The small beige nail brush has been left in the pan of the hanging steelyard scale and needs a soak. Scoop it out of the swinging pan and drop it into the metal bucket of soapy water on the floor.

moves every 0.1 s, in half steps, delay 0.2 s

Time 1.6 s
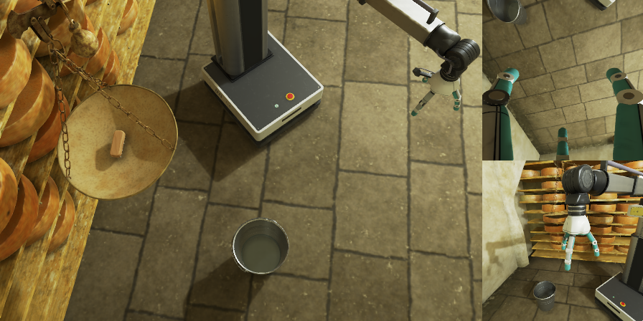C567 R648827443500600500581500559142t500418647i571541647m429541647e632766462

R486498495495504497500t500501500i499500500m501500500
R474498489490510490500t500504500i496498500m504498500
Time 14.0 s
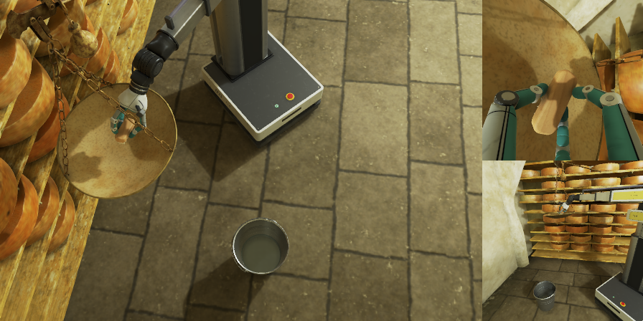C567 R392812419452561437412464532037t500466647i521514645m482511644e437775480

R598464519480488508500
R600462506480486508500
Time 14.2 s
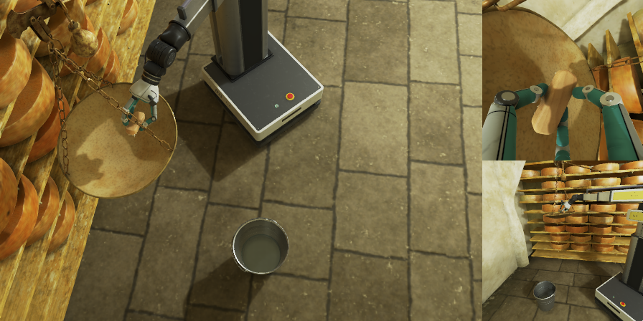C567 R402808422453555431412464532037t500466647i521514645m482511645e446775487

R600466496481486506500
R600478482486484503500
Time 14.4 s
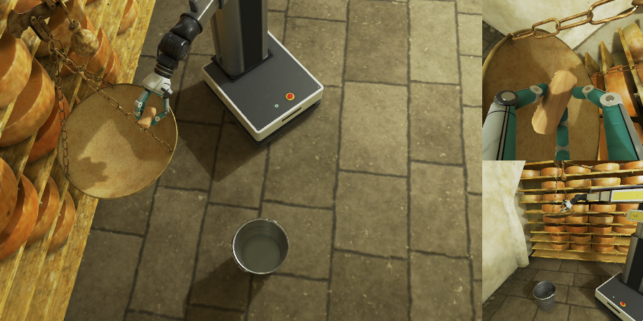C567 R413804424454548425412464531038t500466647i521514645m481511645e455775492

R600492472494484498500
R594516463506484495500
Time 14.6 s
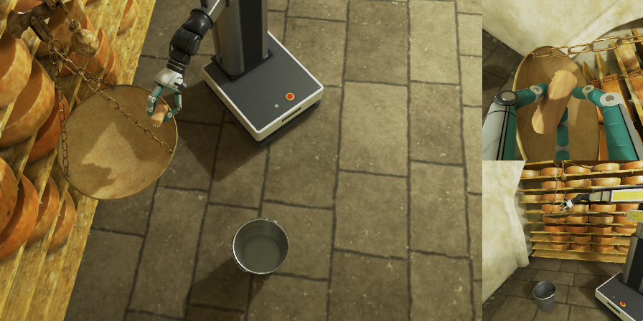C567 R424801423458542420411464528038t500466647i521514645m481511645e462775494

R587538458518484488500
R576552453526484487500
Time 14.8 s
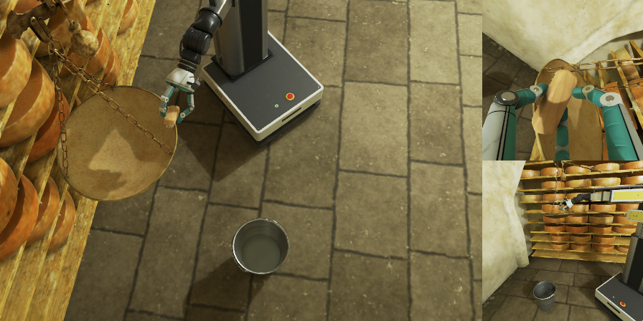C567 R434800419463542417409465523038t500466647i521514645m481511645e468775492

R570558451531486487500
R566560446534488487500
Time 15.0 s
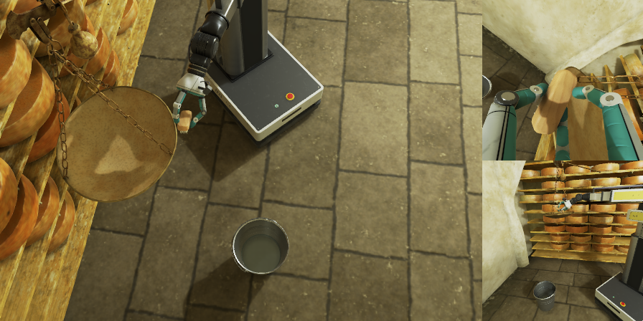C567 R444805414470550419407468515038t500466647i521514645m481511645e472775486

R565556441532488488500
R567548435531488490500
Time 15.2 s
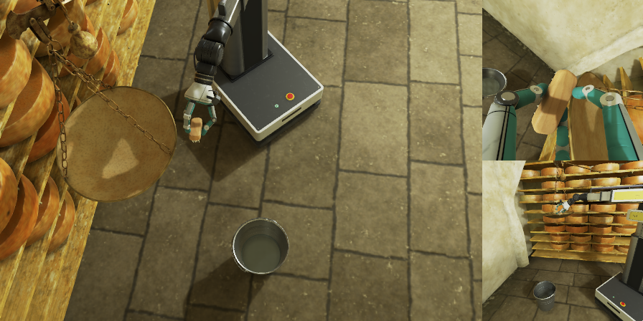C567 R451812409476561424405471507038t500466647i521514645m481511645e475775477

R571540430527488492500
R571530422521488495500
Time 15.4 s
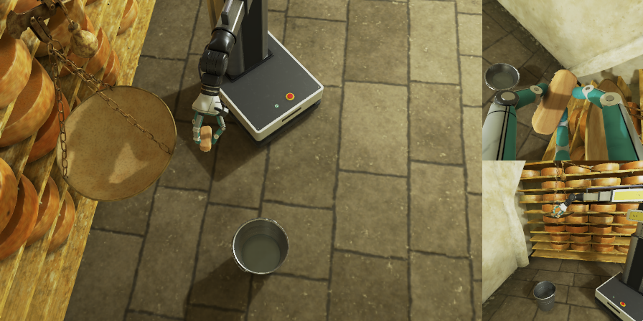C567 R458818403481570431403474500038t500466647i521514645m481511645e478775466

R570520420515488496500
R569514421509488497500
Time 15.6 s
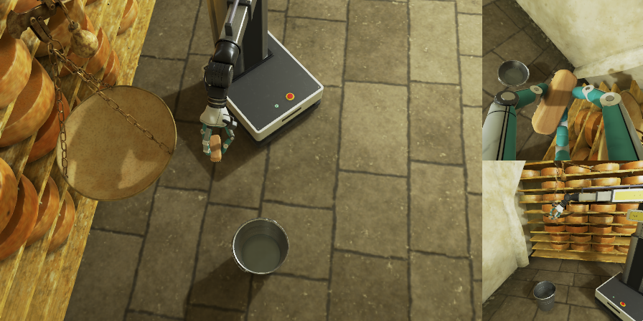C567 R466822395486577438403477493038t500466647i521514645m481511645e482775455

R565508423507488497500
R559504429504490501500
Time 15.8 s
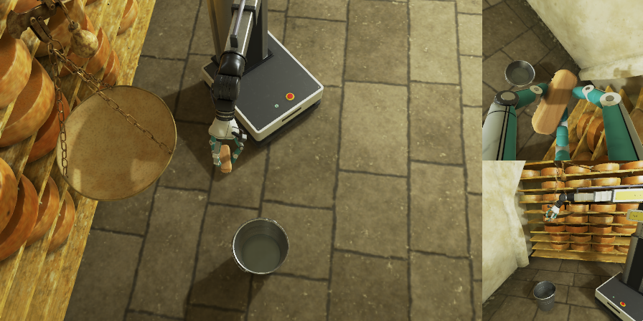C567 R474824387489580441403478488038t500466647i521514645m481511645e486775445

R553502437503492499500
R545502449501494498500
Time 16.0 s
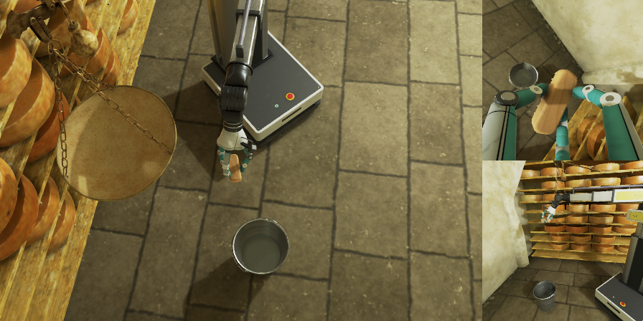C567 R481825379492581442404479484038t500466647i521514645m481511645e491775437

R538500456500494500500
R529500464500494500500
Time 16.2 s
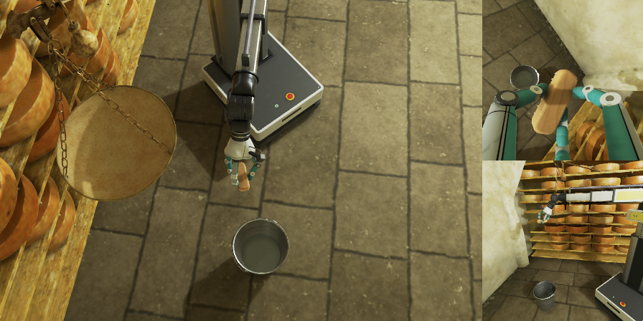C567 R486825372494582443404479481038t500466647i521514645m481511645e494775431

R524500473
R515500486
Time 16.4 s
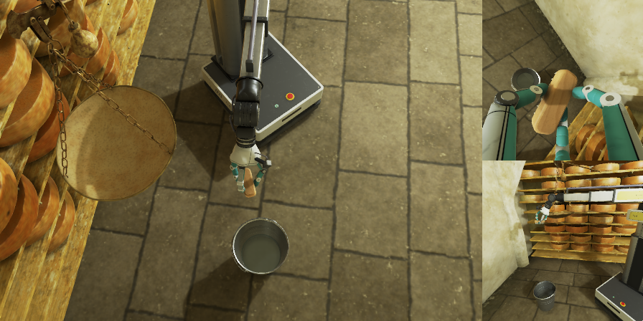C567 R490825368495582443405479479038t500466647i521514645m481511645e496775427

hold
hold
